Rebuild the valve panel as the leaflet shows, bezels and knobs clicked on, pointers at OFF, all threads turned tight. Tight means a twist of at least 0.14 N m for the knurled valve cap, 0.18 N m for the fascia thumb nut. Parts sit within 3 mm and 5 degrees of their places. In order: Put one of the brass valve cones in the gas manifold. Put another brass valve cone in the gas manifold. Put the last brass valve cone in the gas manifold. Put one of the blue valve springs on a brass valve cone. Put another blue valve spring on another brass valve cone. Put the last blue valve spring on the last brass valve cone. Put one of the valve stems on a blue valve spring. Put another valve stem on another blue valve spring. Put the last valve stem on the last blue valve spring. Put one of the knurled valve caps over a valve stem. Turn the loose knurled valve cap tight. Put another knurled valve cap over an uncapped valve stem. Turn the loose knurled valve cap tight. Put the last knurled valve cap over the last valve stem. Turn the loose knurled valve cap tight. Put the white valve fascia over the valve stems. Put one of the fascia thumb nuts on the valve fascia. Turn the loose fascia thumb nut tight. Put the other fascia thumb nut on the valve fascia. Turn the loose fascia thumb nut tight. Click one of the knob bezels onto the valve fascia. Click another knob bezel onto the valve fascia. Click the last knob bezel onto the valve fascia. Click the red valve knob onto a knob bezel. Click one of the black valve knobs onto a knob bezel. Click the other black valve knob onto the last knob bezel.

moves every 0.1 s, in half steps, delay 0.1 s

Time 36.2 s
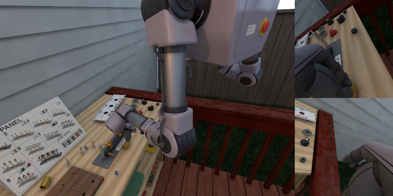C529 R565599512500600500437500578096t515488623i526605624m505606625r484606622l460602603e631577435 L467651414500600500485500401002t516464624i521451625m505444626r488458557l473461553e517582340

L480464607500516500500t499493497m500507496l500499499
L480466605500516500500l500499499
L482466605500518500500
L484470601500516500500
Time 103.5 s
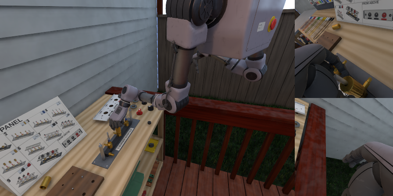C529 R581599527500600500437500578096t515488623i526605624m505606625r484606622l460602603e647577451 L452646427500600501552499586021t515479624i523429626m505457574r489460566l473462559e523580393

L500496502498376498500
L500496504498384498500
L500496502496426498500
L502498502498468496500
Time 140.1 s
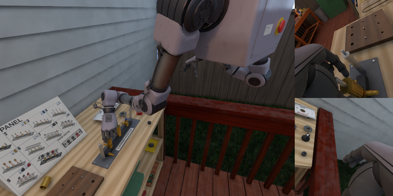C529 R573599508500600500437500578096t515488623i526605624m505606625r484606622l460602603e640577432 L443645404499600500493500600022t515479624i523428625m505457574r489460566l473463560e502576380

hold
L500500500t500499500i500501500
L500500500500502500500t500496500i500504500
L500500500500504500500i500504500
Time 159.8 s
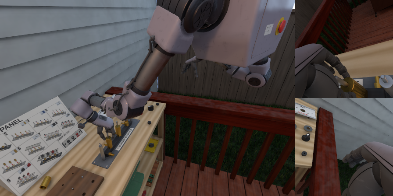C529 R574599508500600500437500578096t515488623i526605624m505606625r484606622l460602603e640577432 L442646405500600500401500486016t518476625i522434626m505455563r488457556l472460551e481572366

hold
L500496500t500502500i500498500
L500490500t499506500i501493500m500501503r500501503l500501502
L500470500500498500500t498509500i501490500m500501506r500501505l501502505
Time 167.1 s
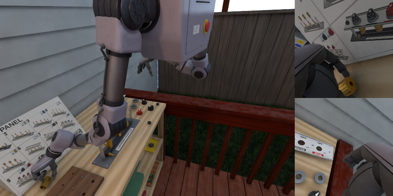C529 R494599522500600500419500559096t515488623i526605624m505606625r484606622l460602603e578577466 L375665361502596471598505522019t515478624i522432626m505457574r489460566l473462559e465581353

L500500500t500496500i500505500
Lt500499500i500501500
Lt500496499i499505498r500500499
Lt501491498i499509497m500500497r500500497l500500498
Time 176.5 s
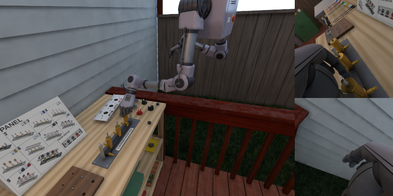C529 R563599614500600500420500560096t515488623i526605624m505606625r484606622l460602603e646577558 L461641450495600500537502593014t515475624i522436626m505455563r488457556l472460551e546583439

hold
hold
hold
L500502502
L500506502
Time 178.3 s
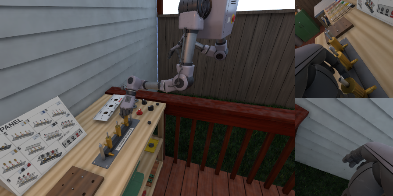C529 R563599614500600500420500560096t515488623i526605624m505606625r484606622l460602603e646577558 L461643450495600500537502593015t515475624i522437625m505455563r488457556l472460551e547583439

L499500496500572498500
L496502497499596496500
L496500497499612496500
L496500499498616498500
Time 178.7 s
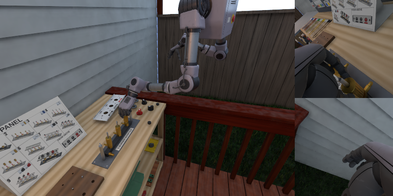C529 R563599614500600500420500560096t515488623i526605624m505606625r484606622l460602603e646577558 L460643450497600501573502568015t515476624i522437625m505455563r488457556l472460551e552581430

L496498499498616498500
L498498502498616498500
L496498501500610500500
L498500502500608500500
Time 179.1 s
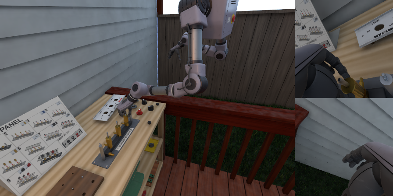C529 R563599614500600500420500560096t515488623i526605624m505606625r484606622l460602603e646577558 L459643450500600500599500484015t515475624i522437625m505455563r488457556l472460551e551571406

L498498502500602500500
L497498504500600498500
L498500502500598498500
L500500502500594498500
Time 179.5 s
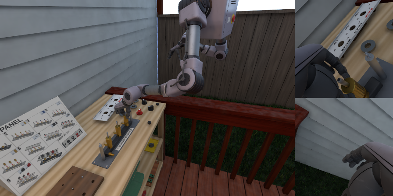C529 R563599614500600500420500560096t515488623i526605624m505606625r484606622l460602603e646577558 L459643451499600499564500423015t515476624i522437625m505455563r488457556l472460551e537562396

L499498504502596498500
L501496504502604498500
L501496504500612498500t501487498i499511497
L501496504500614498500
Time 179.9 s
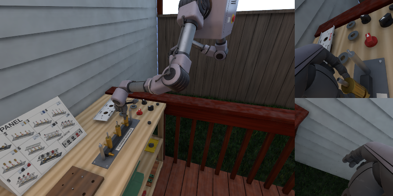C529 R563599614500600500420500560096t515488623i526605624m505606625r484606622l460602603e646577557 L459644451498600500500500400015t515475624i522437625m505455563r488457556l472460551e523561401

L501498504501616496500
L504498503499616496500
L503498505498616498500
L504498503498618498500
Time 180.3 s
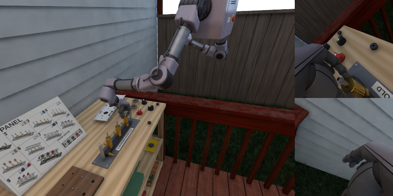C529 R563599614500600500420500560096t515488623i526605624m505606625r484606622l460602603e646577557 L460644452499600501427499431014t515474625i522436626m505455563r488457556l472460551e511568422

L504498503496608497500
L504496503496570497500
hold
hold
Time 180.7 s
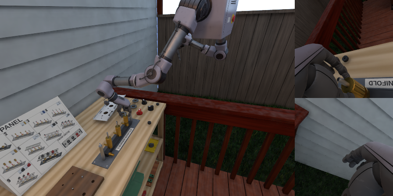C529 R563599615500600500420500560096t515488623i526605624m505606625r484606622l460602603e646577557 L460643452499600501401500484014t515474625i522436626m505455563r488457556l472460551e509570435

L500498500498500500500
hold
L500500500
Lt502491498i499509497
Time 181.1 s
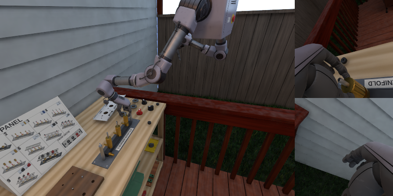C529 R563599614500600500420500560096t515488623i526605624m505606625r484606622l460602603e646577558 L460643452500600500401500486014t514474625i522436626m505455563r488457556l472460551e509570436

Lt501497499i500503499
L500500500500498500500t500501500i500499500
hold
L500500500500494500500t500501500i500499500
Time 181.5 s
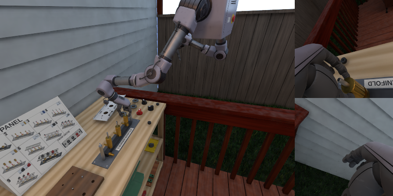C529 R563599614500600500420500560096t515488623i526605624m505606625r484606622l460602603e646577558 L460643452500600500401500486016t515476625i522434626m505455563r488457556l472460551e509570436

L498500500500484500500
L498502500500466500500t500503500i500497500
L496502497500434500500t500504500i500494500m500501503r500501503l500501502
L496504497500402502500t500502500i500495500m500501507r500502506l500501504
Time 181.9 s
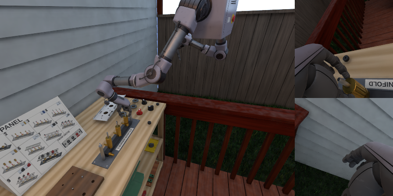C529 R563599615500600500420500560096t515488623i526605624m505606625r484606622l460602603e646577558 L460644452500600500405500469019t514478625i522432626m505455563r488458556l472460551e509569430

L497504495502384500500i500498500m500502507r500502506l501502505
L498504498502380500500m500500506r500501506l500501505
L498502498502382500500m500500504l500501504
L498504500502382502500m500499503r500500503
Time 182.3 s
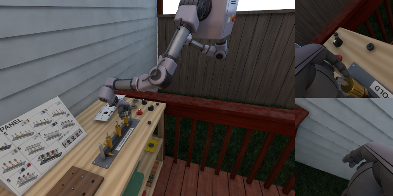C529 R563599614500600500420500560096t515488623i526605624m505606625r484606622l460602603e646577558 L459644451500600498455499411021t514479625i523428626m505457571r489460564l473462558e518564408

L501504496504382503500m500500502
L501502496504388503500
L501500496502394502500
L502500498502398502500
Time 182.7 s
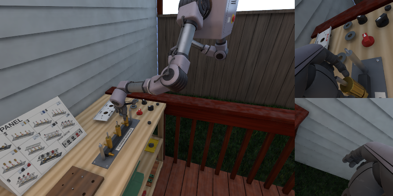C529 R563599614500600500420500560096t515488623i526605624m505606625r484606622l460602603e646577558 L459645450501600499534499406021t514479625i523429626m505457574r489460566l473463559e532562396

L502500500501404504500
L502498500501406504500
L502498500499404504500
L502500498500398502500
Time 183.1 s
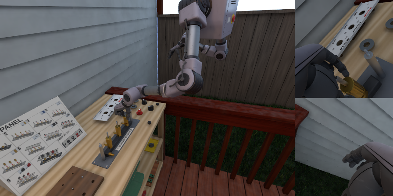C529 R563599614500600500420500560096t515488623i526605624m505606625r484606622l460602603e646577558 L459645450501600500581499441021t514479625i523429626m505457574r489460566l473463559e545567400

L502502500500388502500
L504502501498380502500
L504500501498382502500
L504498501498380502500
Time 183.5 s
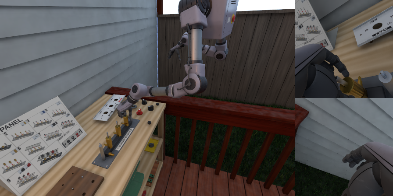C529 R563599614500600500420500560096t515488623i526605624m505606625r484606622l460602603e646577557 L460645450501600501599499513021t514479625i523429626m505457574r489460566l473463559e554576415

L504498501498384502500
L502498502496422499500
L500498502496468499500
hold
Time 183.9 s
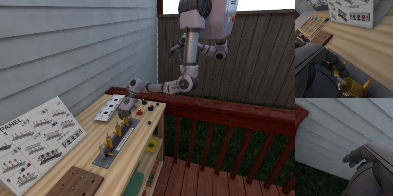C529 R563599615500600500420500560096t515488623i526605624m505606625r484606622l460602603e646577557 L460645450499600501564500577021t514479625i523429626m505457574r489460566l473463559e549582434

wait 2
L500500500
hold
L502502500
hold
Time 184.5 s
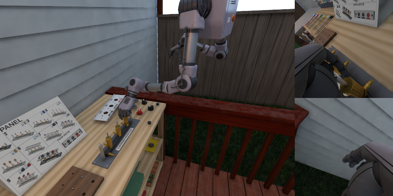C529 R563599614500600500420500560096t515488623i526605624m505606625r484606622l460602603e646577558 L460645450499600500563501578021t514479625i523429626m505457574r489460566l473463559e549582434

hold
hold
Lt501496500i500504500
L500500500500502500500t501494500i500506500
L500500500500504500500i499506500
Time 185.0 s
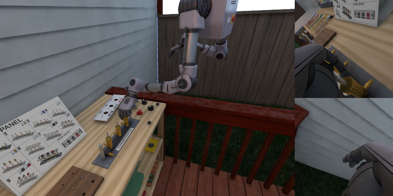C529 R563599614500600500420500560096t515488623i526605624m505606625r484606622l460602603e646577558 L461645450499600500563501578018t515477625i522431626m505457574r489460566l473463559e549582434

L500500500500504500500t500495500i499506500
L500500500500506500500t500497499i500504499
L500500500500510500500t500493498i499508497m500500498r500500499l500500499
L500500500500522500500t501489497i499512496m500500497r500500497l500500497
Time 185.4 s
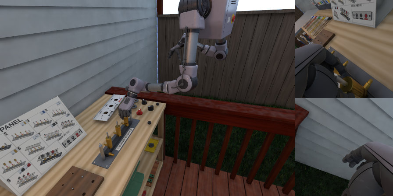C529 R563599614500600500420500560096t515488623i526605624m505606625r484606622l460602603e646577558 L460645450499600500567501575014t515474624i522434626m505457573r489460566l473463559e550582433

L498500500500538500500t501489497m500500497
L496500499502570500500m500500497r500500497l500500498
L496498499502598500500m500500497r500500497l500500498
L496498499500614500500m500500497l500500498
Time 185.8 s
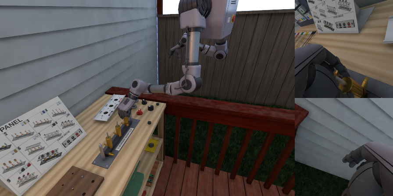C529 R563599615500600500420500560096t515488623i526605624m505606625r484606622l460602603e646577558 L460645450500600500589500546013t514473624i522435626m505457570r489460562l473463556e553580427

L496498501500614500500m500500497r500500497l500500498
L496498501502610500500
L496498501502606500500m500500497r500499497l500499498
L495498503502600498500
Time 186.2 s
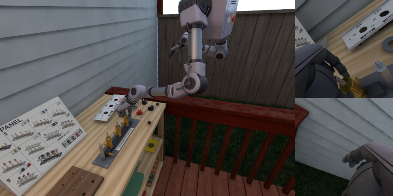C529 R563599614500600500420500560096t515488623i526605624m505606625r484606622l460602603e646577558 L459645450500600499592500461013t515474624i522435626m505457566r488459558l473462553e550570404

L497498504502594498500
L497498504502594498500m500499498r500499499l500499499
L497500504500596498500
L497498504500598498500
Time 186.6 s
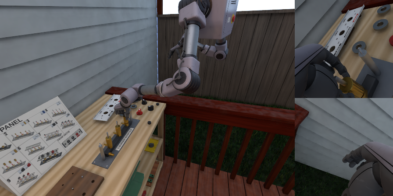C529 R563599614500600500420500560096t515488623i526605624m505606625r484606622l460602603e646577558 L459645451500600499555500417013t515474624i522435626m505456563r488458557l473461552e539564397

L499498506502604498500m500499499r500499499l500499499
L499498506502610498500
L501498506500614498500
L503498506500618498500
